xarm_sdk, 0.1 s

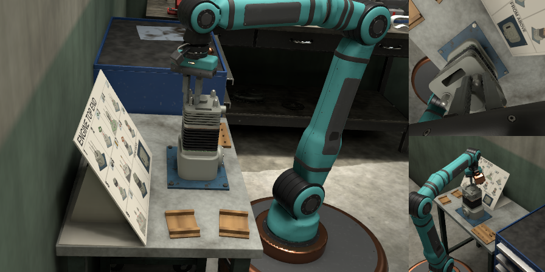R 475 130 233, 0 0 -100, 89 -45 0, 19. Camera 665 1305 728, -17 -88 -45, -98 15 9
arm.set_servo_cartesian([474.7, 130.2, 233.2, 180.0, 0.2, 63.2])
arm.set_gripper_position(147)

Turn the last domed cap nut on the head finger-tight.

arm.set_servo_cartesian([474.7, 130.6, 233.2, 180.0, 0.3, 95.7])
